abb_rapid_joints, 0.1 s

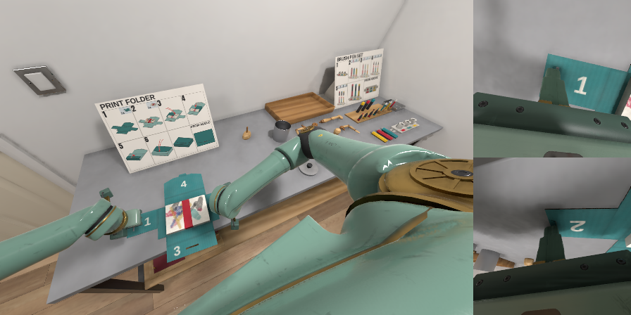R joints 63 35 -103 118 67 -124 145, 386 -192 18, 44 -35 -83, 23 94 -27, 0. L joints 79 35 -109 103 -156 78 -133, 479 171 16, 34 6 -94, -23 -96 -15, 0. Torso joints 349. Base. Camera 125 -42 582, 55 -35 -76, -54 -84 0
T_ROB_R: MoveAbsJ [62.6,34.8,-102.9,118.5,66.9,-124.2,144.8], vmax, fine, tool0;
T_ROB_R: g_MoveTo 0.0;
T_ROB_L: MoveAbsJ [78.6,35.5,-108.6,102.7,-156.0,77.7,-133.5], vmax, fine, tool0;
T_ROB_L: g_MoveTo 0.0;
Set_torso [348.8];
Set_base [0.0,0.0,0.0];

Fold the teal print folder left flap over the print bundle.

T_ROB_R: MoveAbsJ [62.4,37.0,-102.5,120.1,62.9,-118.9,142.9], vmax, fine, tool0;
T_ROB_L: MoveAbsJ [78.0,35.2,-108.4,101.8,-155.9,76.8,-133.4], vmax, fine, tool0;
Set_base [0.1,0.0,0.0];
